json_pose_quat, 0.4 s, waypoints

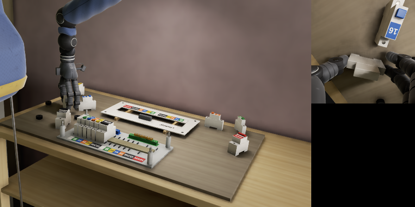R 725 95 51, 0 0 -100, -56 -83 0, 71, tips 0 -40 178, 15 55 178, -15 52 179. Base. Camera -533 -772 598, 89 32 -33, 37 -93 8
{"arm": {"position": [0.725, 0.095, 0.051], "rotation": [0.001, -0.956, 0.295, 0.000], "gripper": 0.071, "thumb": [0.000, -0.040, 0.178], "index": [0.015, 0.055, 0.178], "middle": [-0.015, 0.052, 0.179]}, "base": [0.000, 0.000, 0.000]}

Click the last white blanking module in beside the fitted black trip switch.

{"arm": {"position": [0.725, 0.096, 0.053], "rotation": [0.000, -0.956, 0.295, 0.000], "gripper": 0.056, "thumb": [0.000, -0.020, 0.174], "middle": [-0.015, 0.025, 0.176]}}
